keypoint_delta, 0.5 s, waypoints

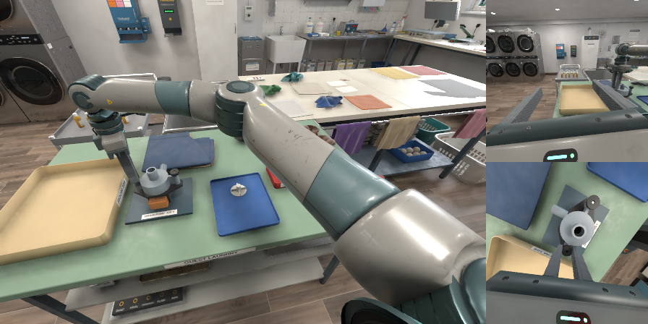R -340 431 449, 0 100 0, 50 0 -86, 24. L -605 258 4, -22 7 97, 97 -13 23, 128. Base. Head -25 40. Camera 562, 0 64 77, 100 0 0

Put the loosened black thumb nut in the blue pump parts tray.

R500499500501500460497500542 L500500500500500500500500500 B500500500
